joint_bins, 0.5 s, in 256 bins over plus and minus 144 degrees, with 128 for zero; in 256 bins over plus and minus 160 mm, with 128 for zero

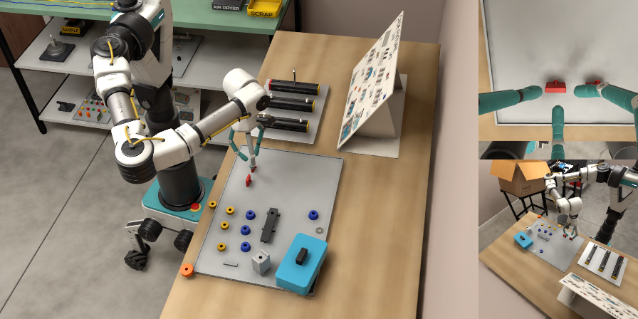R joints 81 53 -81 115 -96 93 -7, 426 -169 61, 0 0 -100, -37 -93 0, 32, tips 0 -29 199, 25 14 200, -8 4 199. Torso joints 358. Base. Camera 1021 -1274 1375, -34 60 -72, 91 40 -9

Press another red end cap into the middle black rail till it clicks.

126 128 127 128 126 126 128 46 128 128 128 128 128 128 128 128 128 128 128 128 128
